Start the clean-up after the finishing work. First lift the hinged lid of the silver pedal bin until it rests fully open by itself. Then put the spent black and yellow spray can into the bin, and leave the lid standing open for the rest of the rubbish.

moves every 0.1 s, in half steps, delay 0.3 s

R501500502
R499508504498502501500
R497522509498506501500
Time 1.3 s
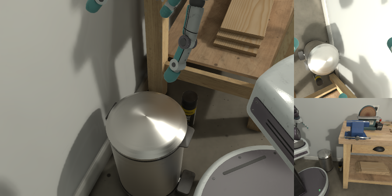C550 R497557325446584502457470585119t500431623i559534623m441534623e575475322

R494548521494514500500
R493574530491522499500
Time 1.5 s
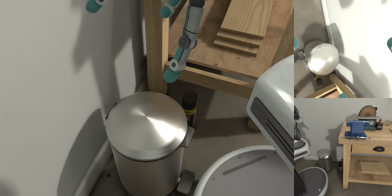C550 R497557325446584502457470585119t500431623i559534623m441534623e575475322

R494592538489528497500
R493602542487532498500
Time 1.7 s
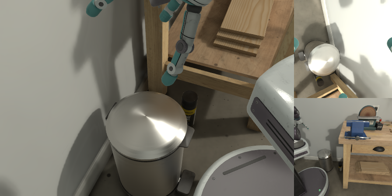C550 R496560326446584503459471587119t500431623i559534623m441534623e573475322

R494604546487534500500
R496604550487534500500
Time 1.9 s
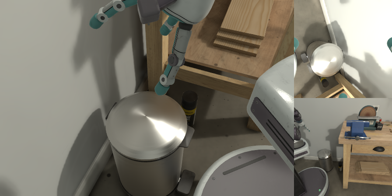C550 R495568329447585505467475591119t500431623i559534623m441534623e566476323

R502602550489534499500
R509602552490534501500
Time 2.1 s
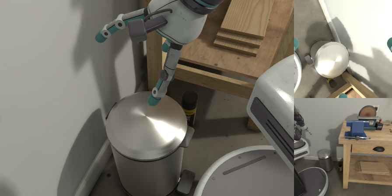C550 R494579333449585507478479595119t500431623i559534623m441534623e555479325

R519602551490534501500
R528600547490534501500
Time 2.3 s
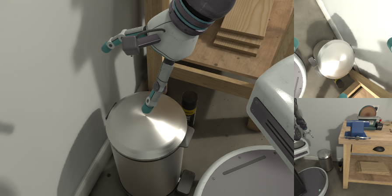C550 R494590338450586509490483598119t500431623i559534623m441534623e544485328

R538598544490534501500
R546596542490536501500
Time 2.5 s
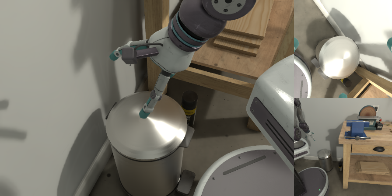C550 R495601342451586512502487599119t500431623i559534623m441534623e534492333

R549596540490536501500
R551596538491536503500
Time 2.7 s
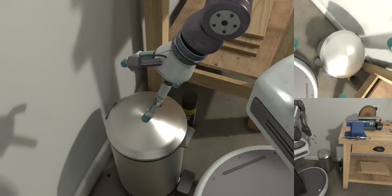C550 R498611347452587515514491599119t500431623i559534623m441534623e526501338

R551596538491536503500
R551596538491536503500
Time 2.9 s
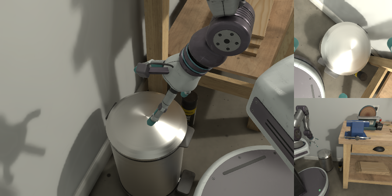C550 R502621351454587517526495596119t500431623i559534623m441534623e520512343

R551596533491534503500
R553596525492532503500
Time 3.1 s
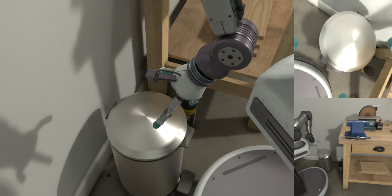C550 R507631354455587520539499592119t500431623i559534623m441534623e516524349

R553594514492526503500
R554590503494520502500
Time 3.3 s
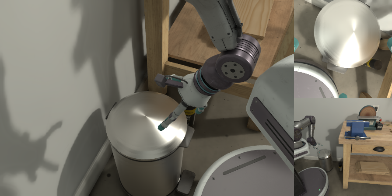C550 R512641358457588523550502586119t500431623i559534623m441534623e515536355

R551586494497514503500
R545582489499510503500
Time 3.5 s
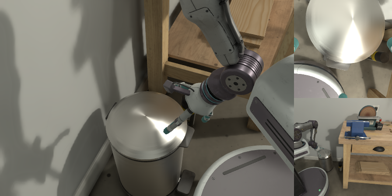C550 R517651360459588525559505580119t500431623i559534623m441534623e516548359

R536568488
R526548489
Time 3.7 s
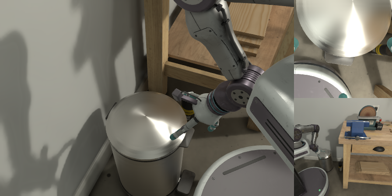C550 R523661360460588526564506576119t500431623i559534623m441534623e519559362

R515526493
R508510497
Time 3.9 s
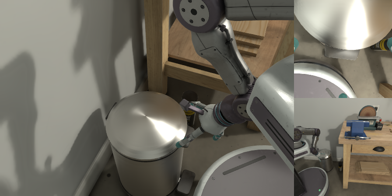C550 R527669358460588527567507574119t500431623i559534623m441534623e521570362

R502502499
hold
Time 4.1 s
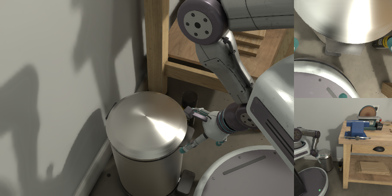C550 R529673357460588527567507574119t500431623i559534623m441534623e523576361

Rt500498499i502501499m501499500
Rt500487493i512507493m506496501
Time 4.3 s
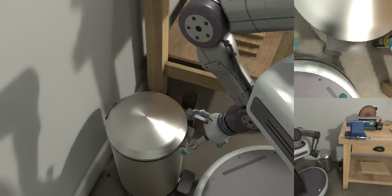C550 R529674357460588527567507574119t500431623i559534623m441534623e524577360

Rt500477485i519511487m520488505
Rt500477484i519511486m523487505
Ri513508488m523487502
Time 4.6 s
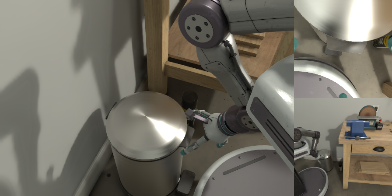C550 R529674357460588527567507574119t500430623i560535623m441534623e524577360

Rm520489499
Rm515492498
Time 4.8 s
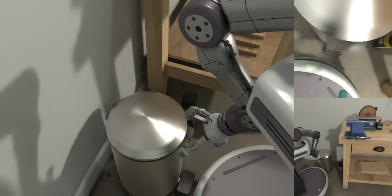C550 R529674357460588527567507574119t500415614i572542616m451528626e524577360

Rt500500499m512493496
Rm508495497
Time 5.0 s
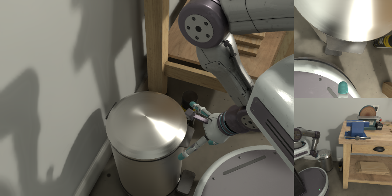C550 R529674357460588527567507574119t500406607i580546609m465520628e524577360

Rm505497497
hold
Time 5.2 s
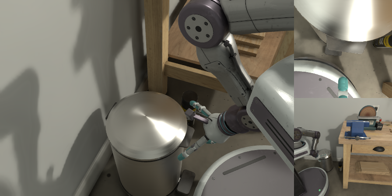C550 R529674357460588527567507574119t500405606i580546608m474515626e524577360

hold
hold
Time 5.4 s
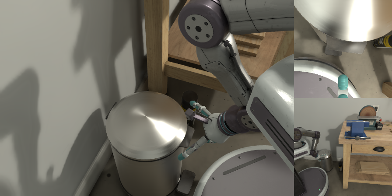C550 R529674357460588527567507574119t500406606i580546608m479512624e524577360

hold
hold
R503498501
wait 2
R501502502
R494514506501500502500
R486528509
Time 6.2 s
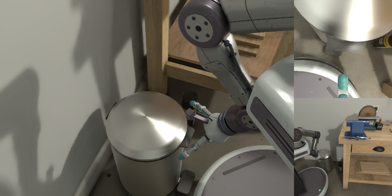C550 R529674357461588527567507574119t500407606i580546608m481511623e524577360

R476540510501498502500
R470546512
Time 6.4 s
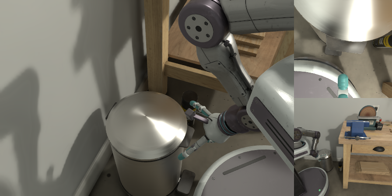C550 R529674357460588527567507574119t500407606i580546608m481511623e524577360

R466538513501496502500
R466524511501496502500
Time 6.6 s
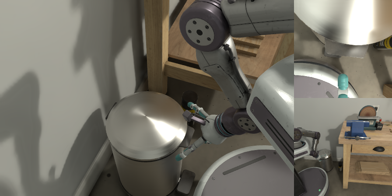C550 R527678358460587527567507574119t500407606i580546608m481511623e524579360

R469510508501496502500
R475500506501496502500
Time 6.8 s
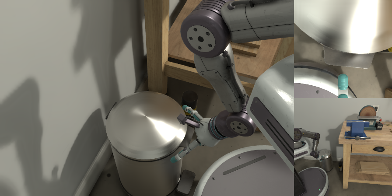C550 R524683359459587527566508575119t500407606i580546608m481511623e525581359

R487490504
R497480503
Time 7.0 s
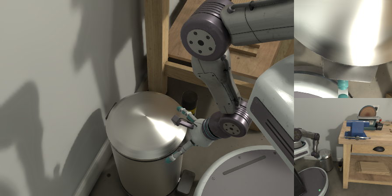C550 R520685360458587527565508576119t500407606i580546608m481511623e525583358

R499470503
R499460503499500498500
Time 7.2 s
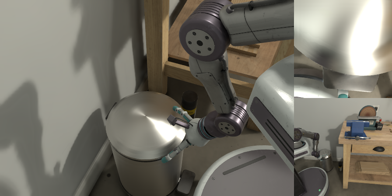C550 R518685361457586527564508577119t500407606i580546608m481511623e524582357

R495446504497500499500m502499500
R490430508497502499500
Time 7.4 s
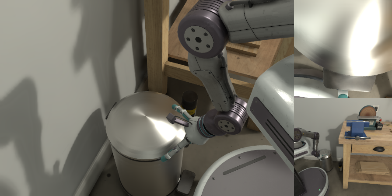C550 R517682361457586527564508577119t500407606i580546608m480511623e523580357

R481412513496506499500m504498500
R474400517494510502500m505497499
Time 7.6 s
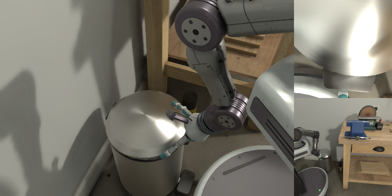C550 R517678361458587526564508577119t500407606i580546608m480512623e522577358

R469396521495510504500m506496498
R463398523496510506500m507496498
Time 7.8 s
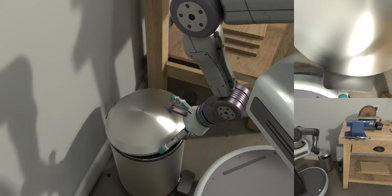C550 R516670362459587526564508576119t500407606i580546608m479512624e520570359

R454402526496510506500m506497497
R448406528496510508500
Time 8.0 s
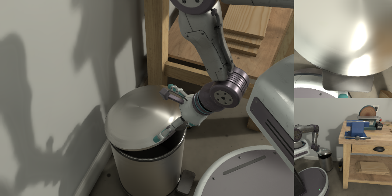C550 R513660363459588525567510573119t500407606i580546608m480511624e518560360

R442412530498510513500m501499498
R437418532502510518500m498501499
